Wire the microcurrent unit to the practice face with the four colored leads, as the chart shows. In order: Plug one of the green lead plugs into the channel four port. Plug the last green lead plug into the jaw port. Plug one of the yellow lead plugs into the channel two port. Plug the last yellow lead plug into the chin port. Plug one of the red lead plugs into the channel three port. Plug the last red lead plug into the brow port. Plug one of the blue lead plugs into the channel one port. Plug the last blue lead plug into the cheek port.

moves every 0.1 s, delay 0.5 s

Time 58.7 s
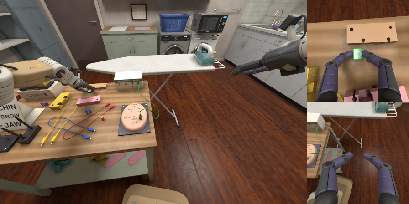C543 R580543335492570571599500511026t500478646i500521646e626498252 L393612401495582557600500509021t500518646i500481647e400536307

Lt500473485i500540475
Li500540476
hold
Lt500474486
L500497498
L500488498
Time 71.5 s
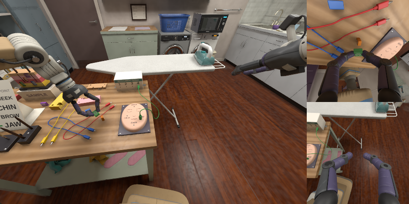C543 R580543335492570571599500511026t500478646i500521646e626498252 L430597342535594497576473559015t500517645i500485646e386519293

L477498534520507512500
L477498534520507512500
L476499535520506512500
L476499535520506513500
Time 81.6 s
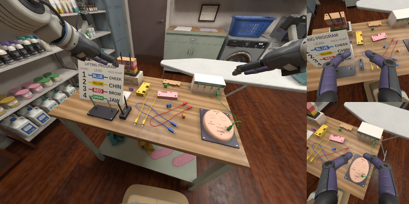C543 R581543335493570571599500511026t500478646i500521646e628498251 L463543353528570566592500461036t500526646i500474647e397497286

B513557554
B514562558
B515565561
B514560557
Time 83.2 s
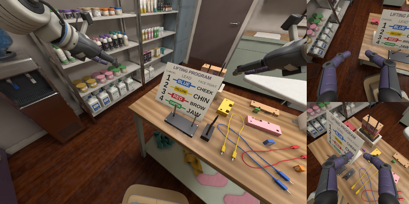C543 R581543335492570571599500511026t500478646i500521646e627498251 L463542353527570566592500461036t500526646i500474647e395496285

R500500496497504505500
R500502494494510510500
R499504491491516515500
R499506489488520519500
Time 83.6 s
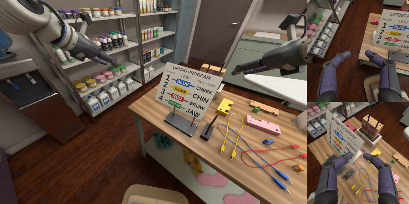C543 R580543335492570571599500511026t500478646i500521646e626498252 L462543353527570566592500462036t500526646i500474647e394497285

R500507488486523521500e495494500
R500507488485524521500e494493500
R500506488485524519500e494495503
R500507488484525518500e493494503
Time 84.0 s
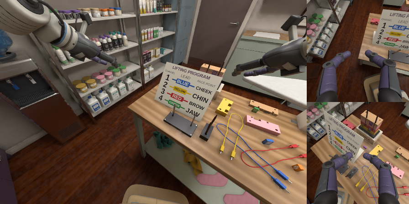C543 R580544333492574567599513497026t500478646i500521646e626498252 L462543353527570566592500462036t500526646i500474647e394497285

R500506488485526517500e493494503
R499506488484527516500e493497505
R500506488484527515500e492496505
R500507489484527514500e493496505
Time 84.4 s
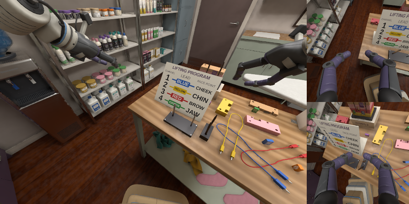C543 R580548328489584553584537460026t500478646i500521646e624496252 L462543353527570566592500462036t500526646i500474647e394497285

R500505489484527513500e493496505
R500507489483528512500e493497506
R500506489483529511500
R500506489483528510500e495500508
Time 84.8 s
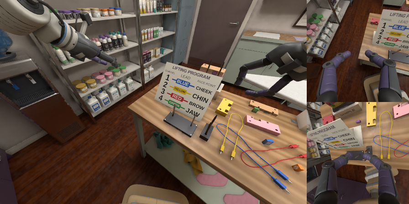C543 R580551324486591540556540428026t500478646i500521646e622494253 L462543353527570566592500462036t500526646i500474647e394497285

R500507489482529510500e495500507
R501506489482528509500e495502508
R500506490482528508500e495502509
R500506490482528507500e495502509
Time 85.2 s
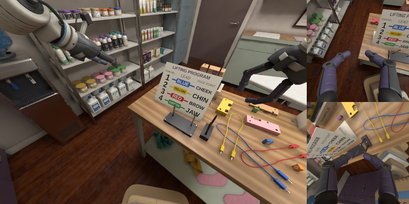C543 R580554319481596523510525404026t500478646i500521646e619493255 L462543353527570566592500462036t500526646i500474647e394497285

R500507489481529506500e496503510
R500507489481528505500e495502509
R500506490480528504500
R500506490480528503500e495504511
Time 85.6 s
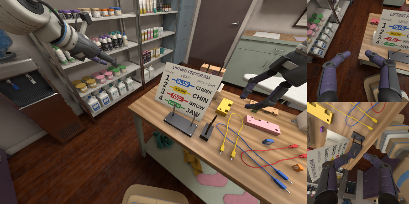C543 R580557315475596508472501404026t500478646i500521646e618493257 L462543353527570566592500462036t500526646i500474647e394497285

R500508490479528502500e495504511
R501509490479527501500
R500512490477527499500e494507514
R500516491477526497500e494510516
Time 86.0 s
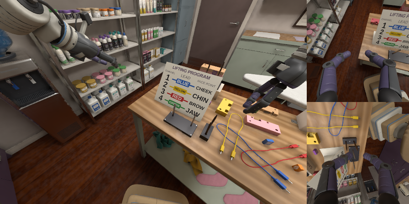C543 R580560311467594494437473427026t500478646i500521646e617494259 L462543353527570566592500462036t500526646i500474647e394497285

R499525492477525494500e492513520
R499533493476524492500e490518524
R500541495476523490500
R500546496477523489500
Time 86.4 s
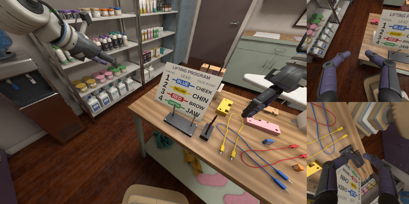C543 R580565306459589478415454475026t500478646i500521646e616497264 L462543353527570566592500462036t500526646i500474647e394497285

R500550496477524487500
R500550496478523486500e486535527
R500541497483519487500e487528520
R499529497489514490500
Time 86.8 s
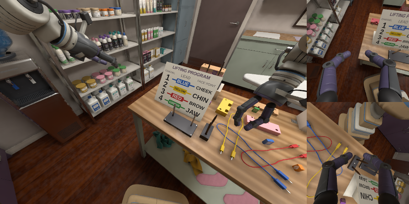C543 R579575304458584465409461516026t500478646i500521646e614501270 L462542353527570566592500462036t500526646i500474647e394497285

R500515498495508495500
hold
hold
hold
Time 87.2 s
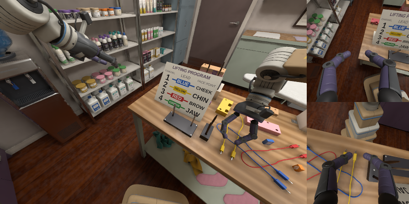C543 R579597302459577451417490554026t500478646i500521646e609516282 L462543353527570566592500462036t500526646i500474647e394497285

hold
L500499499
R498499499
hold
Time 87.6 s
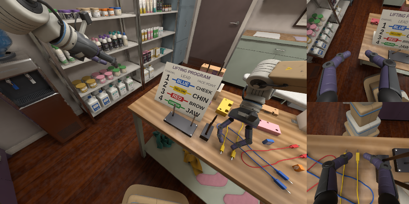C543 R579602302459576450422500563026t500478646i500521646e608522285 L462542353527570566592500462036t500526646i500474647e394497285

R498499499
hold
hold
hold
R500499498
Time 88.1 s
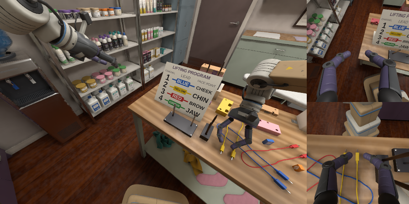C543 R579602302459576450422500563026t500478646i500521646e608522285 L462543353527570566592500462036t500526646i500474647e394497285

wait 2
R499508498500499499500
R499516498500498499500
R499518498
R500515498
R501511498
R501507498
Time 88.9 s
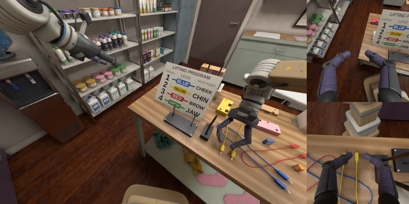C543 R579602302459576450422499563026t500478646i500521646e608522285 L462543353527570566592500462036t500526646i500474647e394497285

hold
R500500498
Rt500505500i500496500
hold
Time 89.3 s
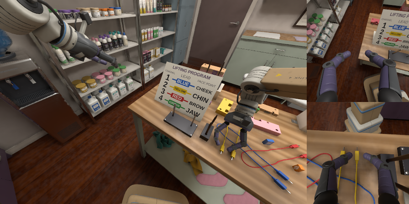C543 R579610302461576449421500561026t500478646i500521646e607527287 L462543353527570566592500462036t500526646i500474647e394497285

Ri500496500
Rt500505500i500496500
Rt500505500i500496500
Rt500505500i500496500
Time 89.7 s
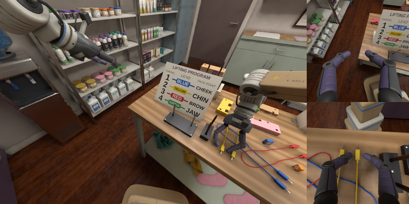C543 R579611302461576449421500561026t500478646i500521646e607528287 L462543353527570566592500462036t500526646i500474647e394497285

Rt500506500i500496500
Rt500506499i500496500
R499500499t500506499i500496500
Rt500506497i500492497
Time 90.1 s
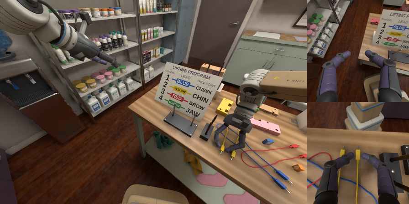C543 R579611302461576449421501561017t500483646i500516646e607528287 L462543353527570566592500462036t500526646i500474647e394497285

Rt500517492i500476488
Rt500526485i500463476
Rt500528483i500461473
Rt500528483
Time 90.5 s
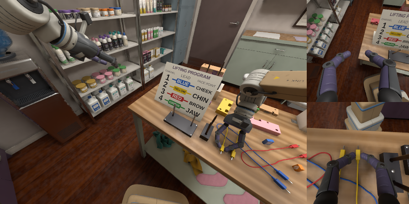C543 R579611302461577449421501561010t500487647i500513647e607528287 L462543353527570566592500462036t500526646i500474647e394497285

hold
Rt500527484
hold
R500497498 Lt500496500i500504500
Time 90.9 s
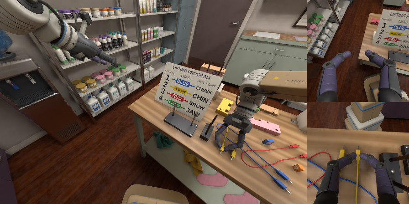C543 R579612302461577449421501561006t500489645i500511646e607528287 L462543353527570566592500462036t500526646i500474647e394497285

R500488498t500525486i500464477 Lt500493498i500511497
R501477500502499500500t500519491i500471484 Lt500496500i500504500
R507467506509494503500t500513494i500479490 Lt500491498i500514496
R513461512516489505500t500512495i500481491 Lt500502501i500498501
R517459516520485506500 Lt500502501i500497501
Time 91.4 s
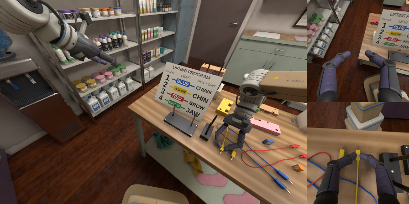C543 R579612302461577449421500561005t500490645i500511646e607528287 L462543353527570566592500462036t500526646i500474647e394497285

R519460518523483506500t500513494
R520462518523482505500
R519463518523482503500
R519462519523481502500
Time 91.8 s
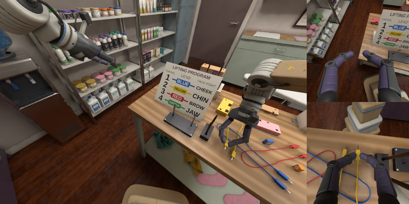C543 R581601304461580454418493557006t500489646i500511646e609522284 L462543353527570566592500462018t500518645i500484645e394497285

R519462519523481501500e500482487
R519463518523480500500e500485488
R518465516522479499500t500515493i500479489e500487489
R518466515522478498500t500514494i500480490e499487489
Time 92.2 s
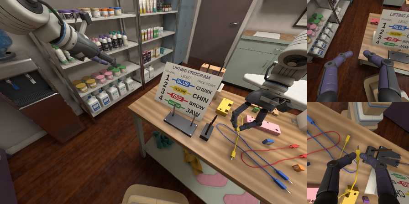C543 R589586313464589472409472529006t500489646i500511646e612508276 L462542353527570566592500462027t500522646i500479646e394497285

R517467514522476497500i500481491e500489490
R516469512521475496500t500515493i500479489e500491491
R515470511520474495500t500513494i500481491e500493492
R515473509520473493500t500516492i500477488e501495493
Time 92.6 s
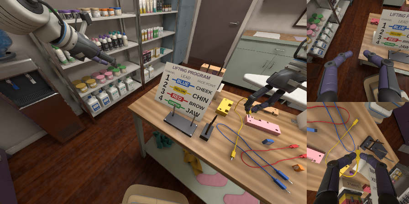C543 R598571322467594493406467492006t500489646i500511646e613499269 L462543353527570566592500462027t500522646i500479646e394497285

R514474508520471492500t500515493i500479489e502495492
R513476507519471491500t500518491i500475486e502496493
R513477506519470490500t500520490i500471484e502496494
R513477505518470489500t500523488i500467480e502497493
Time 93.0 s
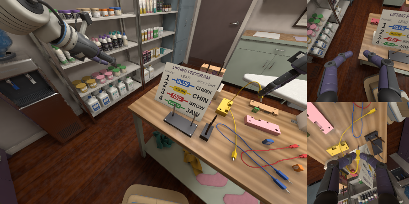C543 R605558328470595512415479452006t500489646i500511646e614495263 L462543353527570566592500462027t500522646i500479646e394497285

R512478504517471488500t500526486i500464477e501497494
R512477505518471487500t500528483i500461473e502498494
R512478504518473486500t500527484e504499493
R511477504518474484500e506500492
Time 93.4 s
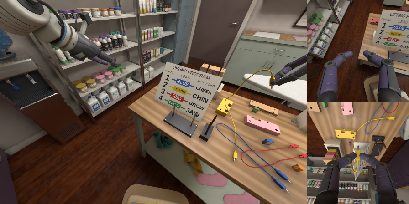C543 R611547333473593526442506419006t500489646i500511646e615492259 L462543353527570566592500462027t500522646i500479646e394497285

R509477502517476483500e508501490
R507477501518478482500e511501485
R505479500517481481500e514504481
R503479499517484481500e516506480
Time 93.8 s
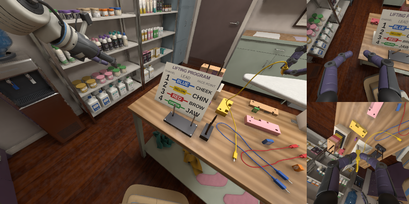C543 R617538335475589539484536408005t500490646i500511646e616491255 L462543353527570566592500462027t500522646i500479646e394497285

R501479498517487480500e518509480
R498481496516491481500e517511480
R496481495516494481500e517513481
R495482494516495482500t500525486i500464476e515514484
